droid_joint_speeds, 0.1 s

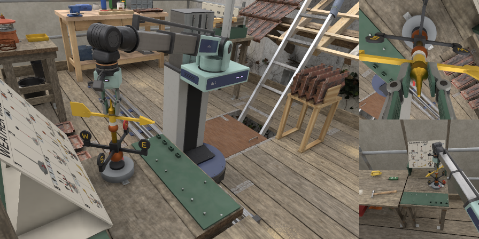R joints 66 102 184 184 0 -102 -31, 384 -736 1029, 0 0 -100, -57 -82 0, 25. Torso joints 591. Base. Camera 1090 -981 1424, -69 51 -51, 57 82 5

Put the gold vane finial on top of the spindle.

[0.00, 0.00, -0.001, -0.001, 0.00, 0.01, 2.19, 0.84, 0.000, 0.000, 0.000, 0.00]
